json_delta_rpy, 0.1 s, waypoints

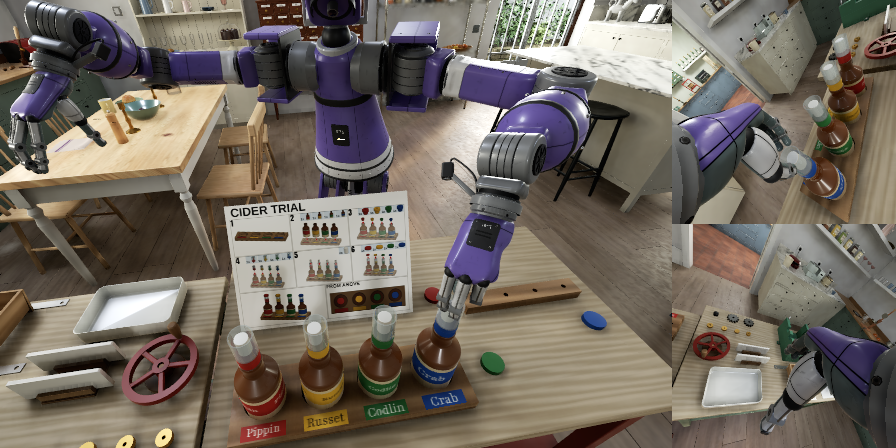R 516 -395 410, 0 0 -100, 100 -6 0, 96, tips 15 -12 123, 21 106 124, 4 106 125, -13 107 122. L 536 337 255, 3 3 -100, -97 26 -3, 28, tips 15 -25 125, 24 -68 125, 6 -69 126, -11 -42 59. Base. Camera 871 262 643, -74 -26 -62, -30 95 -4

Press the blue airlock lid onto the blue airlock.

{"right": {"position": {"x": 0.0, "y": -0.1, "z": -0.3}, "thumb": {"thumb_x": -0.1, "thumb_y": 0.0, "thumb_z": 0.0}}, "left": {"position": {"x": 0.0, "y": 0.0, "z": 0.4}, "grip": 0.31, "thumb": {"thumb_x": 0.1, "thumb_y": 0.7, "thumb_z": 0.0}, "index": {"index_x": 0.0, "index_y": -0.5, "index_z": 0.0}, "middle": {"middle_x": 0.0, "middle_y": -0.8, "middle_z": 0.0}, "ring": {"ring_x": 0.6, "ring_y": 1.7, "ring_z": 5.4}}, "base": {"forward": -0.5, "left": 0.1, "turn_left": 0.0}}
